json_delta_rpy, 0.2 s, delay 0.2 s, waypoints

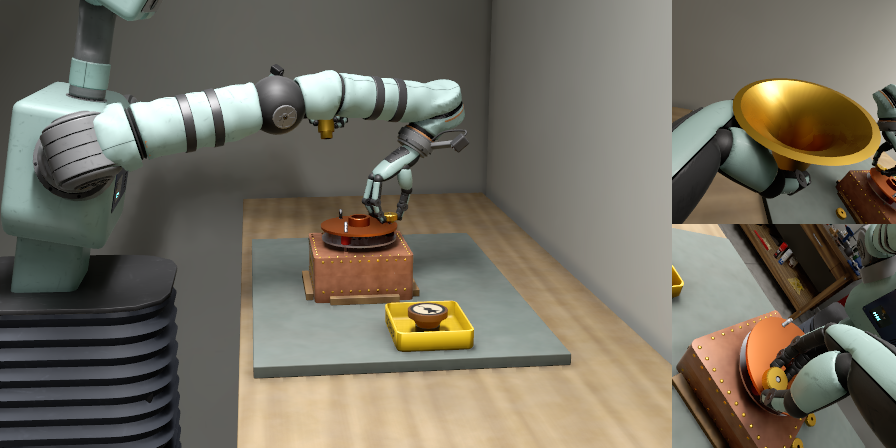R 571 -118 981, 1 0 -100, -96 -27 -1, 18, tips 13 24 104, 21 55 105, 5 54 104. L 499 304 1078, 0 -95 -31, -100 0 0, 28, tips 13 -19 104, 20 -58 105, 5 -59 105. Base. Camera 349 -1661 1363, 8 97 -25, 100 -9 -1

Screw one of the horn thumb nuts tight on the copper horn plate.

{"right": {"position": {"x": 0.3, "y": -2.2, "z": -0.2}, "rotation": {"roll": -0.1, "pitch": 0.1, "yaw": -17.5}, "grip": 0.03, "thumb": {"thumb_x": 4.4, "thumb_y": 17.9, "thumb_z": -6.1}, "index": {"index_x": -1.7, "index_y": -9.1, "index_z": -2.6}, "middle": {"middle_x": 0.1, "middle_y": -7.5, "middle_z": -2.9}}, "left": {"position": {"x": -0.6, "y": -0.3, "z": 0.6}, "rotation": {"roll": 0.1, "pitch": 0.0, "yaw": 0.0}, "grip": 0.16, "thumb": {"thumb_x": 0.8, "thumb_y": -13.1, "thumb_z": -3.2}, "index": {"index_x": -0.8, "index_y": 6.0, "index_z": -1.6}, "middle": {"middle_x": 0.0, "middle_y": 6.1, "middle_z": -2.1}}, "base": {"forward": -0.2, "left": 0.1, "turn_left": 0.0}}
